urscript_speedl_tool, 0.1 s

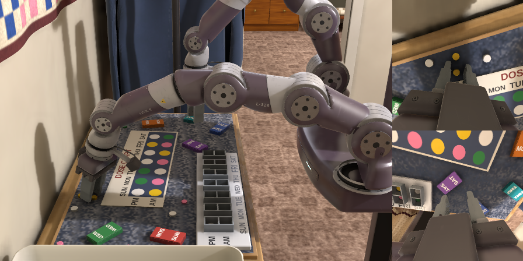R -1 578 1333, -1 100 0, -36 0 93, 41. L -255 655 1036, -27 96 13, 46 1 89, 29. Base. Camera 1466, 0 43 90, 100 0 0

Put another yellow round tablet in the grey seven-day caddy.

speedl(in_tool([0.000, 0.000, 0.000, 0.00, 0.00, 0.00]), a=5) # right
rq_move(145) # right
speedl(in_tool([0.000, 0.000, 0.000, 0.00, 0.00, 0.00]), a=5) # left
rq_move(219) # left
set_base([0.000, 0.000, 0.00])
